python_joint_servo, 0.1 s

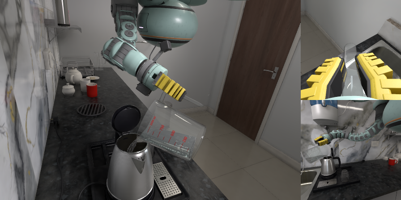R joints -88 18 14 13 -106 24 -85, 249 576 375, -59 70 -39, 58 71 40, 13. Torso joints 861. Camera 496 925 530, -39 -83 -39, -92 39 8
arm.servo_j([-1.531, 0.308, 0.239, 0.233, -1.855, 0.415, -1.485])
arm.gripper.move(0.013)
torso.move(0.861)

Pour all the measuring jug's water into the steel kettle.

arm.servo_j([-1.500, 0.303, 0.227, 0.236, -1.822, 0.413, -1.513])
arm.gripper.move(0.006)
